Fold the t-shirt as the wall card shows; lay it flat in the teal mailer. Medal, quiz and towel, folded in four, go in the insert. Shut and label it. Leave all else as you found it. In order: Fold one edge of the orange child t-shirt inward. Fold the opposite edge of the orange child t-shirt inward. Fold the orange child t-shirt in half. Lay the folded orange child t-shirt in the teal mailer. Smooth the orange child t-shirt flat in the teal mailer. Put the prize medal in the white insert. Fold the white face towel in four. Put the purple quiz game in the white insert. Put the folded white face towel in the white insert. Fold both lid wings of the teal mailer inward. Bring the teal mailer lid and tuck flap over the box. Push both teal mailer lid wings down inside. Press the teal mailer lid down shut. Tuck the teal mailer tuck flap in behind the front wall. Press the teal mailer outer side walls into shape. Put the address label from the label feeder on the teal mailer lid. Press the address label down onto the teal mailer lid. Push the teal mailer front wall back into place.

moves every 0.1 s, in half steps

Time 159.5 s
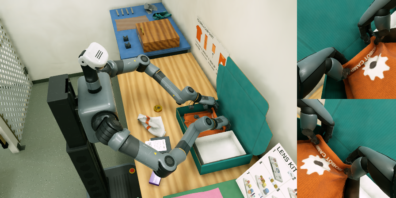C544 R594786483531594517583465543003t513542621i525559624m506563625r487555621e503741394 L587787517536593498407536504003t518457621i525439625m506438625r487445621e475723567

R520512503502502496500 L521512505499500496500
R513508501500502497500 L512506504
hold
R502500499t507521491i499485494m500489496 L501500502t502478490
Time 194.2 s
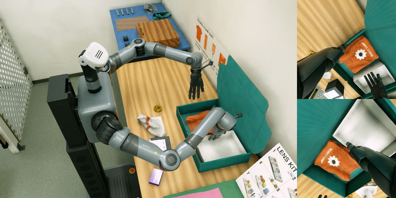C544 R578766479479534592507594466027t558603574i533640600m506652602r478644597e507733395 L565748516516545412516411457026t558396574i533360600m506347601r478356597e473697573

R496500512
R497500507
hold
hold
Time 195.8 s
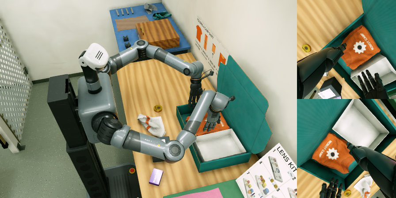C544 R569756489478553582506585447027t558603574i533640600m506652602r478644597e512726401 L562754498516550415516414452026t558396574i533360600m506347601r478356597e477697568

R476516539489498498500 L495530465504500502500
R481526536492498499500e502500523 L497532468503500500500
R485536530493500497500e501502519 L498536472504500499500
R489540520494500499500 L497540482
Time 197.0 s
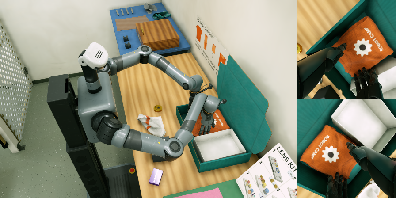C544 R565774495479561576508579439027t558603574i533640600m506653602r478644597e512730406 L561773495515555418518417447026t558396574i533360600m506347602r478356597e481704564

R500500497
hold
hold
R500492500 L498492501m500499499
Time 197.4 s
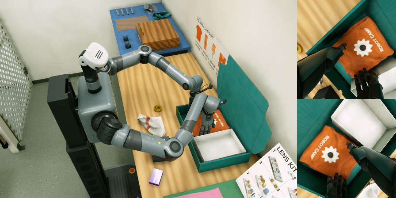C544 R565774495479561576508579439027t558603574i533640600m506653601r478644597e512730406 L561774494514556418518417447026t558396574i533360600m506347602r478356597e481704564

R497482500500500497500 L496480501500500497500
R497470500499500496500 L496468501501500494500
R496460498499500496500 L494456502501500494500
R495452496502500496500 L492448506501500494500
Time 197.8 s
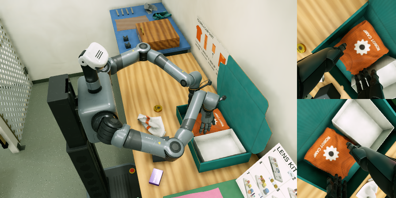C544 R565767494481562576510578439027t558603574i533640600m506653601r478644597e512728405 L560766495516556419515417446027t558396574i533360600m506346601r478356597e479701566

R495450493502500496500 L491444509m500501501
R496448488502500496500 L490446517500502497500e481466518
R497448485503500498500 L489448525500502497500
R497454485504500499500e499482478 L486454529500500497500
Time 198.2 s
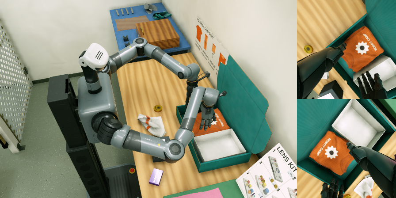C544 R564756492482561578512580441027t558603574i533640600m506653601r478644597e512726401 L557754499518556419513417446026t558396574i533360600m506348602r478356597e475694570

R500462483504500499500 L488460528500500497500
R500474486 L491472521
R499486491 L495484513
R500492497502500499500 L499494506
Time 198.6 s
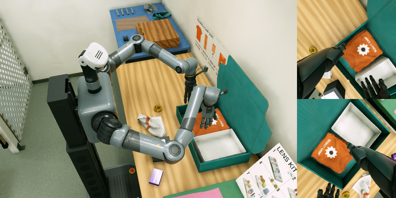C544 R564751489483560578512580442027t558603574i533640600m506653601r478644597e512723398 L555749503518556419512417445026t558396574i533360600m506348602r478356597e471691574

hold
hold
L498500501
R500500500500498500500
R496498501499494498500 L497498510502504499500
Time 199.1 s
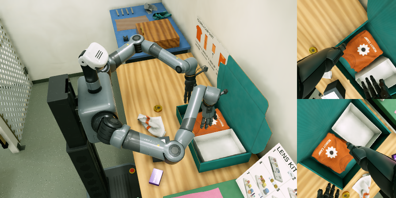C544 R564750489483559579513581442027t558603574i533640600m506653601r478644597e512723398 L555749504518556419512417445026t558396574i533360600m506348602r478356597e471691574

R490496503499490496500 L493496522505508497500
R482494506497484492500 L488494538507514493500
R476492507495478486500 L481492550510520490500
R471490511494474485500 L480488561512526489500
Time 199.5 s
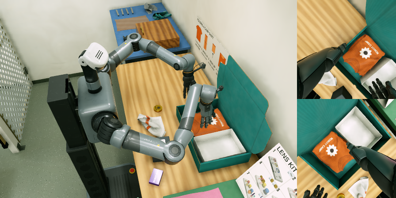C544 R560749490477563574528577443027t558603574i533640600m506653601r478644597e512722397 L552747513511560421500421439026t558396574i533360600m506348602r478356597e467690578

R466492514493470483500 L479488567514528488500
R464492515494468482500 L477490568514528488500
R466492517494468482500 L477490568516530488500
R465494520493468483500 L477490565516530488500
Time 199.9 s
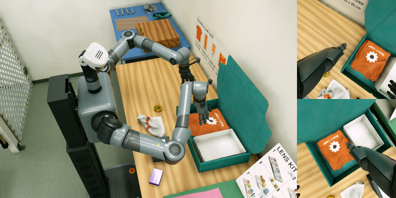C544 R552748493469570564551569449027t558603574i533640600m506653601r478644597e512721397 L547745528500569427478429433026t558396574i533360600m506348602r478356597e458688584

R463496521493468483500 L478492562514528488500
R463494521494468482500 L478496562514528488500e459488519
R463496524494468482500 L480494561515528487500
R463496524493468483500 L477494558514530488500
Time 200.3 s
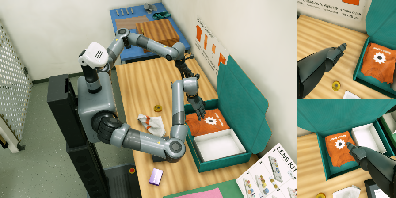C544 R544747498465578552571558461027t558603574i533640600m506653601r478644597e513720398 L542744542493577436457440432026t558396574i533360600m506348602r478356597e449686588

R461498525494468485500 L479496557514530488500
R462498527496468483500 L480496555515528487500
R462498527494468482500 L479496557515528487500
R461498528493468483500 L478498552514528488500
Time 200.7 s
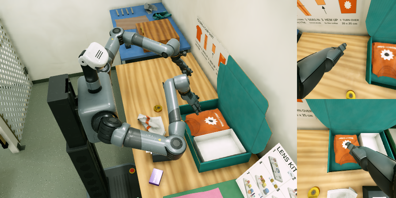C544 R536747502465584541584548475027t558603574i533640600m506653601r478644597e514719401 L538744553488583446440451437026t558396574i533360600m506348602r478356597e440686591

R459500529493468483500 L478498552515528490500
R460504531494468482500 L479500549515528490500
R460508533494468482500e506490523 L479500549515528487500
R458514534494470482500e506490525 L480502548515528487500
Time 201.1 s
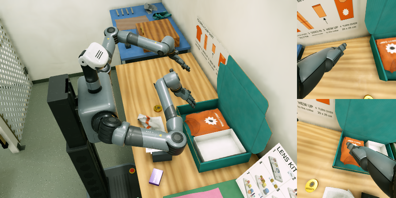C544 R527748509468590528594535495027t558603574i533640600m506653601r478644597e515717406 L533744565485590459423464447026t558396574i533360600m506348602r478356597e431685593

R458520534493470483500 L478502548514530488500
R456524538493468483500 L479502547514530488500
R456528541494468482500 L479504547515528487500
R457532543494468482500 L481506545515528487500
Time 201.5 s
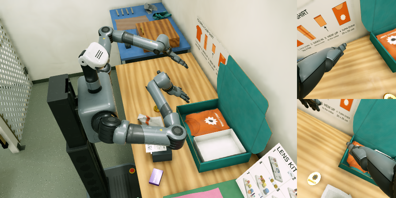C544 R517754518477596515596520519027t558603574i533640600m506653601r478644597e516717414 L528745578487596475409479465026t558396574i533360600m506348602r478356597e422684593

R455536544496468483500 L480506544514528488500
R455538547496468483500 L478506542514528488500
R455542547494468482500 L478508542514528488500
R456544548493470483500e494500553 L480508541515528487500
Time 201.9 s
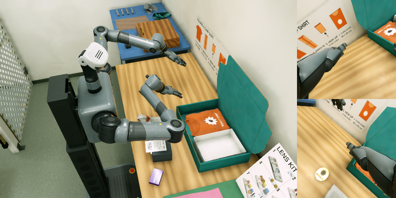C544 R508763528487599506590509542027t558603574i533640600m506653601r478644597e515718424 L523747588492599488402491484026t558396574i533360600m506348602r478356597e414682593

R454544550493470483500e492498555 L481510538515528487500
R458542544496472483500e490502549 L482510533512526489500
R465536537498476487500 L485508528510522490500
R475526527499484491500 L489504520508514494500
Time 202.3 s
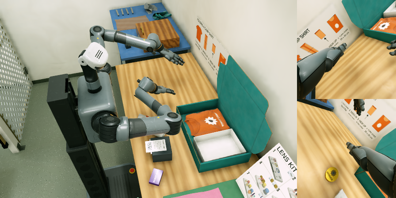C544 R499772537498600501581501559027t558603574i533640600m506653601r478644597e513718435 L520749595499600498400499501026t558396574i533360600m506348602r478356597e409681591

R486516518499490496500 L495504511505508497500
R493506507 L498502504502504499500
R498500501 L498500501
R500500500500500500500 L500498500
hold
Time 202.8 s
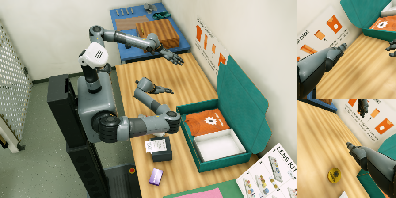C544 R498774539499600500579500561027t558603574i533640600m506653601r478644597e512719438 L519749596500600500400500504026t558396574i533360600m506348602r478356597e408681591

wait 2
Lt503502501i500499498
Lt517516509i499506506m500506506r500502502
Lt522543527i498518515m500518515r501511510
Lt504571542i497527518m500534519r503524518
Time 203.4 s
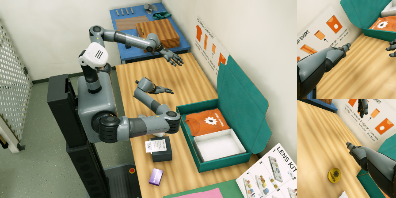C544 R498774539499600500579500561027t558603574i533640600m506653601r478644597e512719438 L519749596500600500400500504034t574413584i532370609m506355609r479360601e408681591

Lt463587541i498519512m500533514r503529519
Lt440574523i499514507m500523508r502520511
Lt455545505m500513503r501514506
Lt480522496m500506501
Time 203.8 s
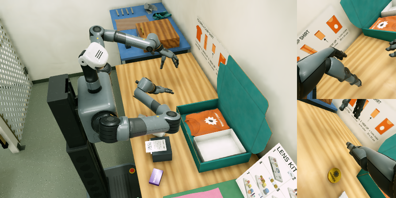C544 R498774539499600500579500561027t558603574i533640600m506653601r478644597e512719438 L519749596500600500400500504093t533500625i529392623m506388624r481387619e408681591

Lt490508497i500501500
Rt503498501i500502498m500499501
Rt516484510i499493507m500493507r500498502
Rt521457528i498480517m500479516r501490510
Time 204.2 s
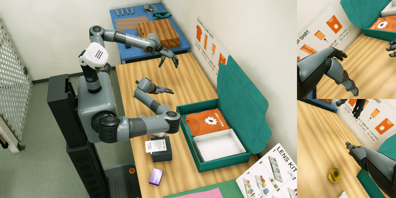C544 R498774539499600500579500561030t564599576i533639601m506651604r478643598e512719438 L519749596500600500400500504096t517513622i529394623m506393624r482392621e408681591

Rt503429542i497470521m500465519r502484514
Rt462413540i497478514m500466514r503471519
Rt440425521i498484507m500479507r502480512
Rt456456505i499493503m500489502r502484507
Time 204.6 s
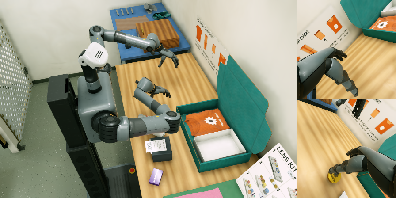C544 R498774539499600500579500561087t542508625i529610622m506612624r481616618e512719438 L519749596500600500400500504096t517513622i529394623m506393624r482392621e408681591

Rt476479497m500495501r501491503
Rt490492498
hold
hold
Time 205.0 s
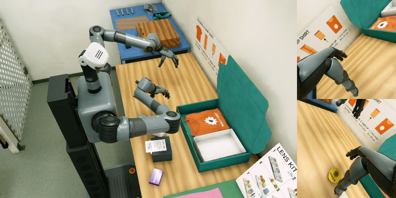C544 R498774539499600500579500561096t517487622i529606623m506607625r482608621e512719438 L519749596500600500400500504096t517513622i529394623m506393624r482392621e408681591

hold
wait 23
R499504498t500501501i500499501m500499500r500498500
R499512498t500503501i500496501m500496500r500496500
R499520498t500503501
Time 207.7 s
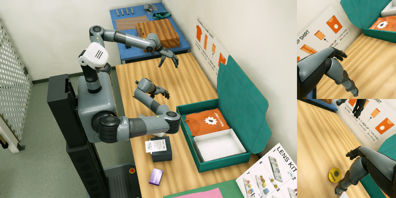C544 R498774539500600500579500561096t517488622i529606623m506607625r482606621e512719438 L519749596500600500400500504096t517513622i529394623m506393624r482392621e408681591

R499528498t500503501m500498500r500498500
R499536498t500504501i500501500r500496500
R498538501t500509502i500501500m500498500r501494500
R497540500499500498500t500503500i500502499r500498500e495512503
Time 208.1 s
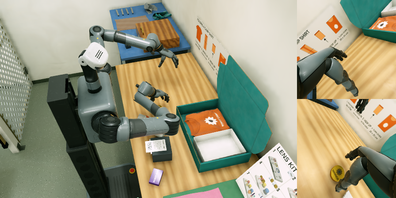C544 R498782539499600500579500561091t517495624i528600626m506603625r483600621e511723438 L519749596500600500400500504096t517513622i529394623m506393624r482392621e408681591

R499538498t500504500i500498499m500495500r500495500e495510503
R499536498t500502499i500498499m500495500r500495500e496512501
R499530498t500504500i500501499m500495500r500495500
R499522498i500503498m500495500
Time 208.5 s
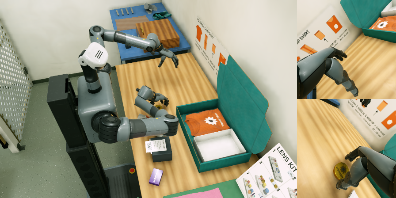C544 R498790538500600500579500561080t517499624i528594627m506598624r483594621e510725439 L519749596500600500400500504096t517513622i529394623m506393624r482393621e408681591

R500512500i500504498m500496500
R500506500t500502500i501507498m500499500
Rt500512500i500501499m500498500
Rt500499500i500504498m500499500
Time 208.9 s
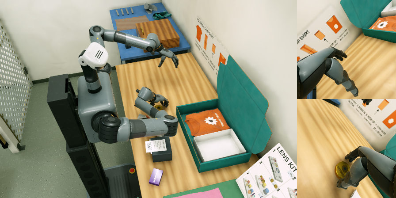C544 R498792539500600500579500561074t517504624i528594627m506594624r483594621e510726439 L519749596500600500400500504096t517513622i529394623m506393624r482393621e408681591

Rt500497500i500503498
Ri501505497
hold
R500502500i500503498
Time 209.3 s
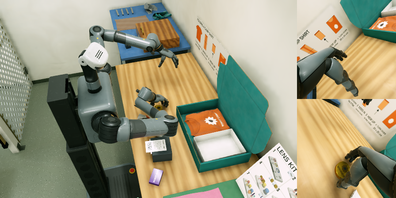C544 R498792539500600500579500561077t517501624i528596625m506593624r483594621e510726439 L519749596500600500400500504096t517513622i529394623m506393624r482393621e408681591

R500506500i500498499
R499508498502500499500t500507500i500496501m500497500
R499510498t500517500i499491501m500494500
R500510500t499500500i500498500m500499500
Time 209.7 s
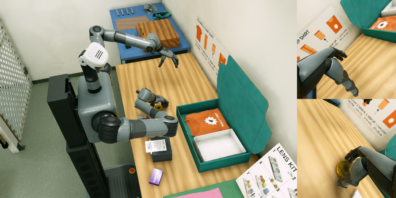C544 R498793538501600500579499561067t517508624i528592625m506590624r483594621e509727439 L519749596500600500400500504096t517513622i529394623m506393624r482393621e408681591

R498510501t500492499m500503500
R500510500t500489499
R500500500
Rt500497500
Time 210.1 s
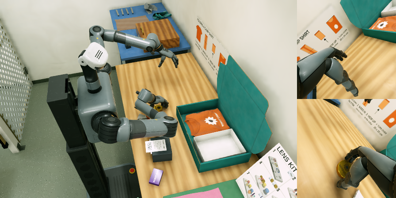C544 R497794539501600501579499561075t517501623i528592625m506592624r483594621e509728439 L519749596500600500400500504096t517513622i529394623m506393624r482393621e408681591

Rt500499500
hold
Rt500501500
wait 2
Rt500504500i500497500m500496500r500496500
R500498500i500499500m500499500r501493500
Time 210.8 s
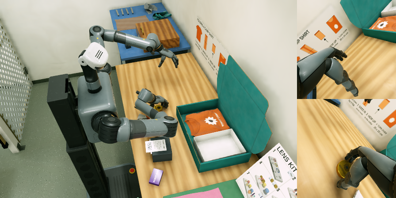C544 R497794539501600500579499561073t517502623i528591625m506591624r483591621e509728439 L519749596500600500400500504096t517513622i529394623m506393624r482393621e408681591

Rt500510500i500495500m500497500
Rt501517500i499491500m500495500r500496500
Rt501519499i499489500m500493500
Rt500497500i500499500m500496500
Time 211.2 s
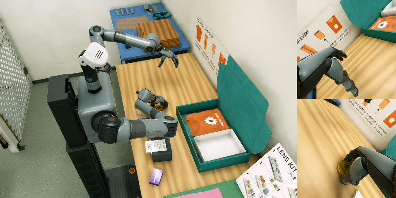C544 R497794539501600500579499561053t517516624i527585625m506586624r484586621e509728439 L519749596500600500400500504096t517513622i529394623m506393624r482393621e408681591

Rt500491500m500499500
Rt500491500
Rt500496500
Rt500503500i500498500m500497500r500497500
Ri500499500m500499500
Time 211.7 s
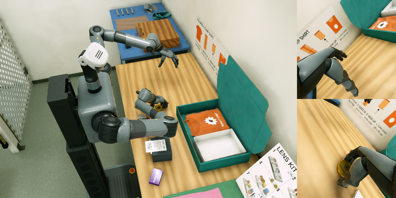C544 R497794539501600500579499561061t517507624i527585625m506585624r484585621e509728439 L519749596500600500400500504096t517513622i529394623m506393624r482393621e408681591

Rt500510500i500495500m500498500r500497500
Rt501516499i499491500m500495500
Rm500495499r500495500
Rt501516498i499490499m500495499
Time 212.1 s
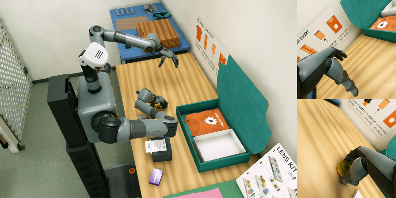C544 R497794539501600500579499561052t517514624i527582625m506583625r484582621e509728439 L519749596500600500400500504096t517513622i529394623m506393624r482393621e408681591

hold
Rt501518497i499488498m500493499r500496500
hold
Ri499488499
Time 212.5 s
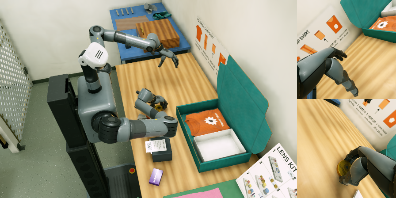C544 R497794539501600500579499561051t516514624i527582625m506582624r485576621e509728439 L519749596500600500400500504096t517513622i529394623m506393624r482393621e408681591

hold
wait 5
R500486497500502500500
R504472495t503517497
R507454490500504500500
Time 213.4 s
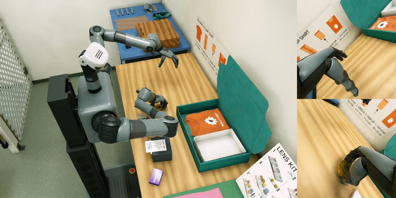C544 R498792538500600500580499560051t516515624i527582625m506582624r485576621e510727438 L519749596500600500400500504096t517513622i529394623m506393624r482392621e408681591

R510440483498506501500
R517434476500506503500e517468476
R526438467500506500500e518466467
R535442456500508500500e519468455
